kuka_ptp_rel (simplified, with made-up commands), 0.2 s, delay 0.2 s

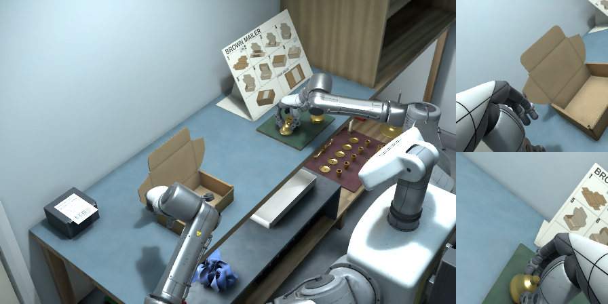R joints 35 73 -33 98 61 -59 31, 688 -502 47, 2 0 -100, 100 1 2, 24, tips 15 30 134, 26 70 135, 7 69 135, -11 44 63. L joints 51 56 -35 130 48 -84 52, 629 184 172, 16 -5 -99, -94 30 -17, 40, tips 14 -22 134, 26 -79 135, 7 -79 135, -11 -43 71. Torso joints 621. Base. Camera -194 887 1289, 49 -59 -64, -78 -63 -2

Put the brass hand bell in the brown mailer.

R: PTP_REL {A1 0.87, A2 0.63, A3 0.38, A4 0.34, A5 0.99, A6 -1.04, A7 -0.14}
R: GRIP(8.8)
R: SET_ring({ring_x 0.0, ring_y 0.8, ring_z -0.9})
L: PTP_REL {A1 -0.05, A2 0.04, A3 0.03, A4 0.05, A5 0.00, A6 0.02, A7 0.01}
L: GRIP(40.3)
